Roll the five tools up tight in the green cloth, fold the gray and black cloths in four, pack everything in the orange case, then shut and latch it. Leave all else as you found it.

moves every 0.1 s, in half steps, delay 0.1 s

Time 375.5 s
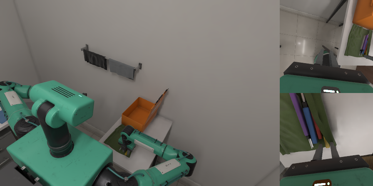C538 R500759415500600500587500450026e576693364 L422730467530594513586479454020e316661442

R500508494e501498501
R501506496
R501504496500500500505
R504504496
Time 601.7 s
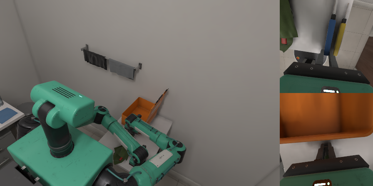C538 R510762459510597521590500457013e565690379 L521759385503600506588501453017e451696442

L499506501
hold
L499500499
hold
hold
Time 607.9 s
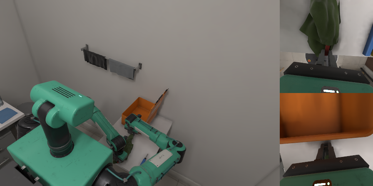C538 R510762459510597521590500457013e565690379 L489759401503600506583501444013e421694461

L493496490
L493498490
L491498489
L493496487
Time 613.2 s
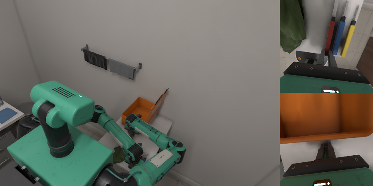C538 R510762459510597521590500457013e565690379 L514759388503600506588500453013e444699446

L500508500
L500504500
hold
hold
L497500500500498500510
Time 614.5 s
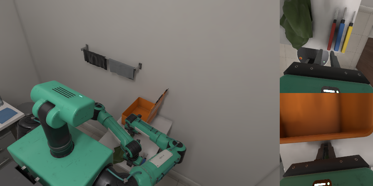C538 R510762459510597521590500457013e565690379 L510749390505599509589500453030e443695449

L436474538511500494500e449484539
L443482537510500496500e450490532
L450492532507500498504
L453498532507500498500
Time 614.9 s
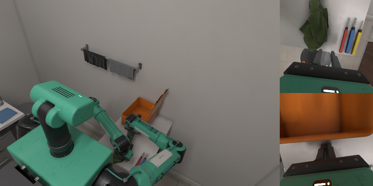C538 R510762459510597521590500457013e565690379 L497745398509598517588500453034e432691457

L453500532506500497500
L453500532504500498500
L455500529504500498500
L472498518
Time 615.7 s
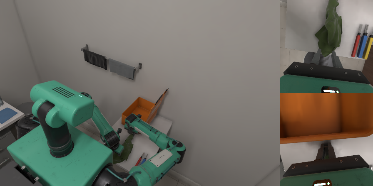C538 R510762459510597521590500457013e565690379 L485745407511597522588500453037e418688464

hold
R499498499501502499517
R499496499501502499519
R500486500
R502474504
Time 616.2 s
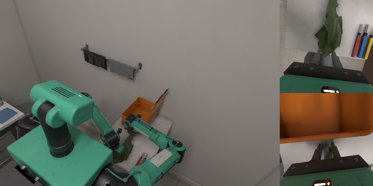C538 R510762459511597521590499456032e565690380 L485745407511597522588500453037e418688464

R503470506
R504468504
R501460499
R498452493500500500503
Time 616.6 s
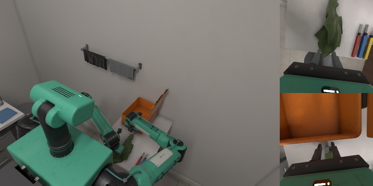C538 R511756460511597521590499456032e565687380 L485745407511597522588500453037e418688464

R498448490
R498452490e507476501
R498470493e504478504
R497490497e499492504
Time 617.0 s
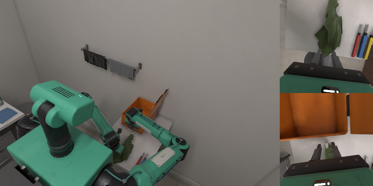C538 R511746459511597522590499456035e568682380 L485745407511597522588500453037e418688464

Re497500503
R499498499
L501502499500500500497
L513512504497500500500
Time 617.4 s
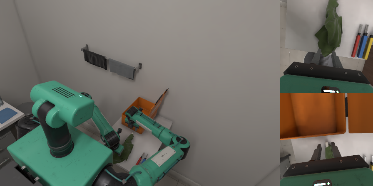C538 R511745459511597521590499456035e568681380 L485745407511597522588500453037e418688464

L524524509496500499500
L530528512496500499500
L531528513496500499496
L531528513496500499500
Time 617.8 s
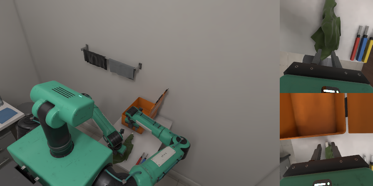C538 R511745459511597521590499456035e568681380 L489749409511597519588499453034e418690463

L529526511496500499500
L519522507
L506516503
L500514500
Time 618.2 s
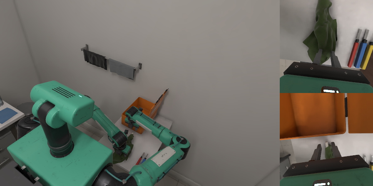C538 R511745458511597521590499456035e568681380 L495756412512598517588497453030e419693462

L500514500
L501514501
L501512501
L500506500
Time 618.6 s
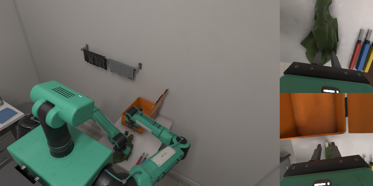C538 R511745458511597521590499456035e568681380 L496759413512598517588497453030e419694462

hold
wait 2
L499500499
L499502499
L500502500
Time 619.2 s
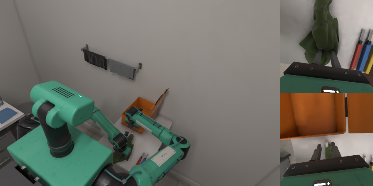C538 R511745458511597521590499456035e568681380 L496760413512598517588497453030e419695462

L500502500
L499502499
L499502499
L500502500
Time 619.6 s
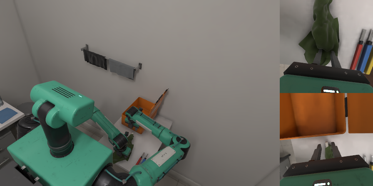C538 R511745458511597521590499456035e568681380 L496761413512598517588497453030e419695461

L500504500
hold
hold
L499502499
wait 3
L499502499500500500495
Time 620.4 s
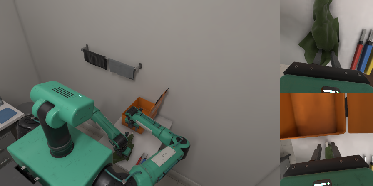C538 R511745458511597521590499456035e568681380 L496761413512598517588497453030e419695461

hold
hold
hold
L499502499500500500496
hold
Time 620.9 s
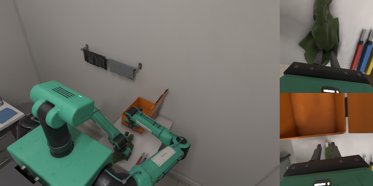C538 R511745458511597521590499456035e568681380 L496761413512598517588497453025e419695461

hold
hold
L497502500500500500496
hold
hold
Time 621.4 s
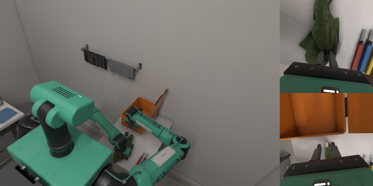C538 R511745458511597521590499456035e568681380 L496761413512598517588497453018e419695461

L500504500
L500502500500500500496
L499502499
hold
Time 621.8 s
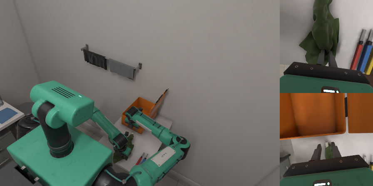C538 R511745458511597521590499456035e568681380 L496761413512598516588497453014e419695461

hold
L499502499500500500496
hold
L497504500
hold
L499502499500500500497
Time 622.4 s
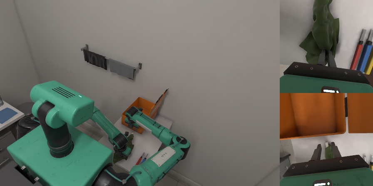C538 R511745458511597521590499456035e568681380 L496761413512598516588497453010e419695462

hold
L499502499501500501497
hold
hold
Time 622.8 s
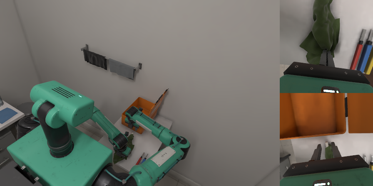C538 R511745458511597521590499456035e568681380 L496761413512598517588497453002e419695461

hold
hold
L497504500500500500504
hold
L499502499
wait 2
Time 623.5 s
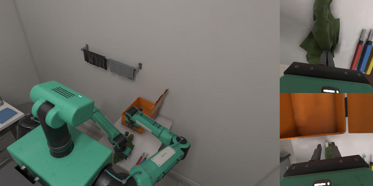C538 R511745458511597521590499456035e568681380 L496761413512598517588497453003e419695461

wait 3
L496492499
L493486499
L493484499501500499500
L493480499
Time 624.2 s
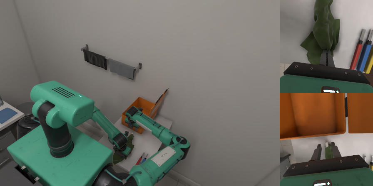C538 R511745459511597521590499456035e568681380 L496760413512598517588497453002e419694462

L493478496
L493482496
L496490499
hold
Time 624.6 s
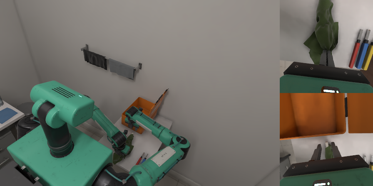C538 R511745458511597521590499456035e568681380 L494756413512598517588497453002e418692463

hold
hold
L491486497
L484474499
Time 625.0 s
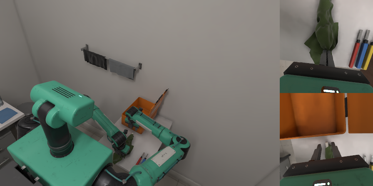C538 R511745458511597521590499456035e568681380 L494755413512598517588497453002e418692463

L480470500
L477470500
L480470500
L483474500
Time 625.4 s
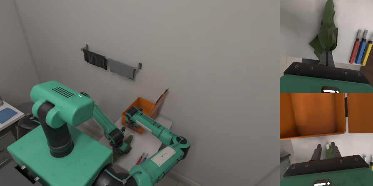C538 R511745458511597521590499456035e568681380 L490749413513598517588497453002e415689465

L489484500
hold
hold
L500498497
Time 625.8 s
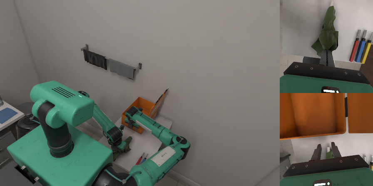C538 R511745458511597521590499456035e568681380 L488746413513598517588497453002e414687466

hold
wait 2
L500498497
hold
hold
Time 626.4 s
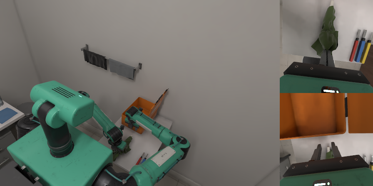C538 R511745458511597521590499456035e568681380 L488746413512598517588497453002e414687466

hold
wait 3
R497508492493504504496
R494518486485508507500
R494522483482508510494
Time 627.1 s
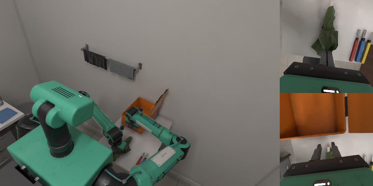C538 R510745458510598519589500455033e568681380 L488746413512598517588497453002e414687466

R494520483482508510493
R495520482482508510500
R494522483483506509500
R494522489490504507500
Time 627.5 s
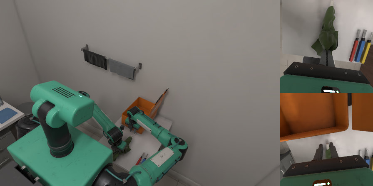C538 R509751454503600505586500450024e566685380 L488746413512598517588497453002e414687466

R496520493497502503500
R497520494
R498520496
R498520496
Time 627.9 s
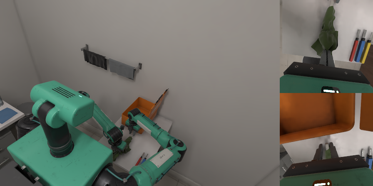C538 R509756453500600500585500448024e565688380 L488746413512598517588497453002e414687466

R498518496
R497510497
R497502497
hold
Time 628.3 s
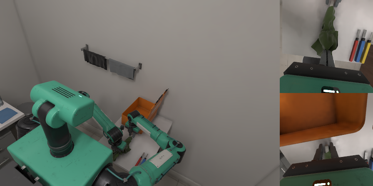C538 R508760452500600500585500448024e564690380 L488746413512598517588497453002e414687466

hold
R500498500500500500493
hold
R499498499500500500493
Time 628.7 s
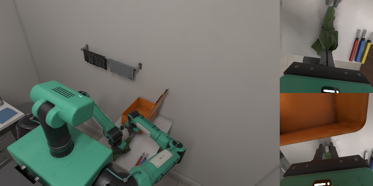C538 R508760452500600500585500448018e564690380 L488746413512598517588497453002e414687466

hold
R499498499500500500495
hold
hold
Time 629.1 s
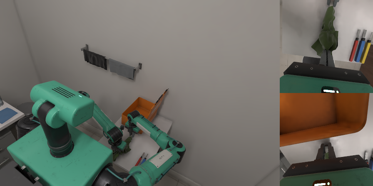C538 R508760452500600500585500448012e564690380 L488746413512598517588497453002e414687466

hold
R501498499
R504496501
R507496504
R509496505
R509496505
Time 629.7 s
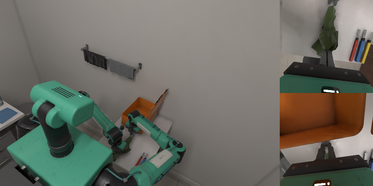C538 R509759453500600500585500448012e564690380 L488746413512598517588497453002e414687466

R509494505500498500500e500492503
R509496503500500500500e501492501
R508498497500504500500
R510498493500506500500
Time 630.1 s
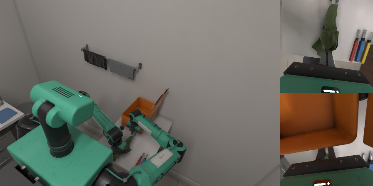C538 R511759454500600500586500448012e565689380 L488746413512598517588497453002e414687466

R510498493500506500500
R510500493500506500500
R510500493500506500500
R510498496500504500500
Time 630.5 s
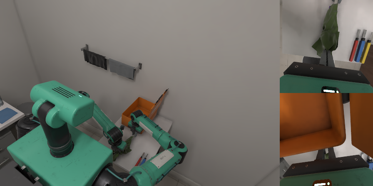C538 R514759453500600500583500444012e566689378 L488746413512598517588497453002e414687466

R508498494500504500500
R508498494501506499500
R508500494501506499500
R510500493500506500500
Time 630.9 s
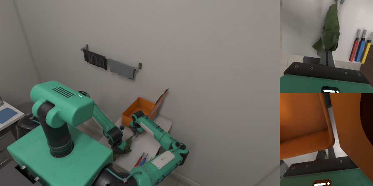C538 R516759452500600500581500441012e568689377 L488746413512598517588497453002e414687466

R510498493500506500500
R510498496500506500500
R510498496500506500500
R507498496
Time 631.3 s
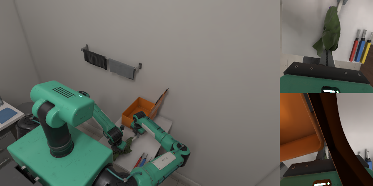C538 R518759451500600500578500438012e569689375 L488746413512598517588497453002e414687466

R503498497
hold
hold
hold
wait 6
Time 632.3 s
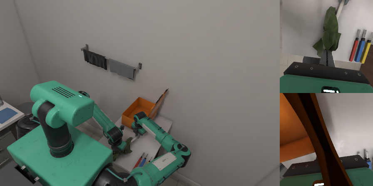C538 R519759451500600500577500436012e570689374 L488746413512598517588497453002e414687466

hold
hold
hold
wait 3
R501498496500504500500
